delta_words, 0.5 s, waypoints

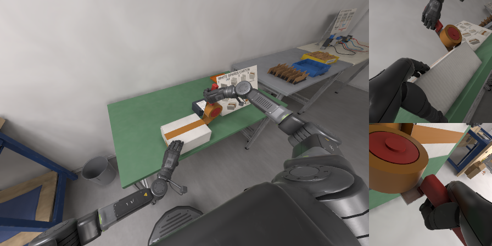R 127 418 629, -42 16 89, -74 50 -44, 0, tips 35 59 91, 19 32 78, 7 31 76, -8 27 73, -19 29 70. L -30 620 341, 22 68 70, -21 74 -64, 96, tips 15 12 123, 21 -107 124, 4 -108 125, -13 -106 122, -28 -104 102. Base. Head -24 47. Camera 689, 0 74 68, 100 0 0

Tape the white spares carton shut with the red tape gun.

R left 12 near 7 tipaway 0t499501498i500499496m500501496r500500496l501500495 L left 3 down 7 tipnear 1 close 7t501501500i500509503m500509502r500501500l500500500 B500500500
